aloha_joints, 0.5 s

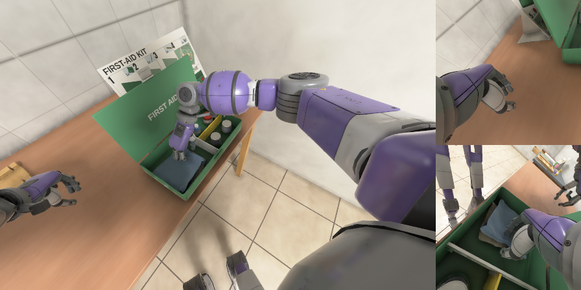R joints 87 28 -86 74 102 -71 -83, 472 -69 38, 6 -11 -99, -53 84 -12, 31, tips 15 24 124, 24 69 125, 7 70 125, -10 40 66. L joints 52 74 -54 120 37 -52 53, 445 287 83, 0 0 -100, -100 7 0, 22, tips 15 -28 124, 24 -65 125, 6 -65 126, -10 -40 66. Torso joints 467. Base. Head -25 55. Camera 135 -31 544, 52 -24 -82, -42 -91 0
[0.900, 1.287, -0.939, 2.103, 0.640, -0.910, 0.919, 0.23, 0.015, -0.028, 0.124, 0.024, -0.065, 0.125, 0.006, -0.065, 0.126, -0.010, -0.040, 0.066, 1.525, 0.490, -1.500, 1.289, 1.777, -1.245, -1.454, 0.32, 0.015, 0.024, 0.124, 0.024, 0.069, 0.125, 0.007, 0.070, 0.125, -0.010, 0.040, 0.066, 0.467, 0.000, 0.000, 0.000, -0.437, 0.959]

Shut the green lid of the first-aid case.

[0.899, 1.287, -0.939, 2.102, 0.639, -0.909, 0.919, 0.23, 0.015, -0.028, 0.125, 0.024, -0.066, 0.125, 0.006, -0.065, 0.126, -0.010, -0.040, 0.066, 1.680, 0.536, -1.522, 1.482, 1.712, -1.291, -1.181, 0.42, 0.015, 0.019, 0.124, 0.024, 0.074, 0.125, 0.007, 0.075, 0.125, -0.010, 0.040, 0.065, 0.467, 0.000, 0.000, 0.000, -0.435, 0.959]
